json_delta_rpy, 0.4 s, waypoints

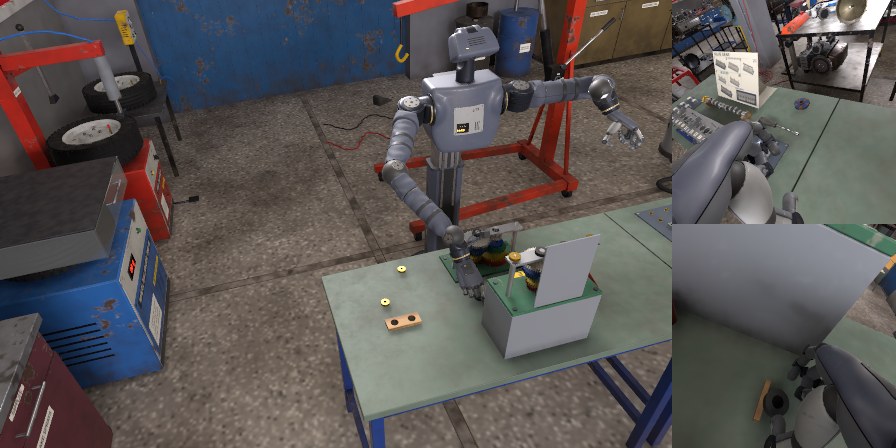R 712 -166 30, 0 28 -96, 100 -3 -1, 28, tips 16 17 107, 16 77 108, 6 44 74, -10 41 66, -22 39 59. L 465 420 356, 28 -20 -94, -57 -82 1, 30, tips 16 -16 107, 16 -78 108, 6 -43 74, -10 -40 66, -22 -39 59. Base. Camera 1788 -723 1230, -80 7 -60, 15 98 -9

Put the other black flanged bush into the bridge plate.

{"right": {"position": {"x": 0.1, "y": 0.5, "z": -25.8}, "rotation": {"roll": -0.5, "pitch": 0.0, "yaw": -0.1}, "thumb": {"thumb_x": -0.7, "thumb_y": -0.5, "thumb_z": 0.2}, "index": {"index_x": 0.0, "index_y": -0.1, "index_z": -0.1}, "middle": {"middle_x": 0.0, "middle_y": 0.0, "middle_z": -0.5}, "ring": {"ring_x": 0.0, "ring_y": 0.0, "ring_z": 0.2}, "little": {"little_x": 0.4, "little_y": 0.0, "little_z": -0.9}}, "left": {"position": {"x": -0.5, "y": -0.3, "z": 0.3}, "thumb": {"thumb_x": -0.2, "thumb_y": 0.4, "thumb_z": -0.2}, "index": {"index_x": 0.2, "index_y": -0.7, "index_z": 0.0}, "middle": {"middle_x": 0.0, "middle_y": 0.0, "middle_z": 0.1}, "ring": {"ring_x": 0.0, "ring_y": 0.0, "ring_z": 0.2}, "little": {"little_x": 0.2, "little_y": 0.0, "little_z": 0.0}}}
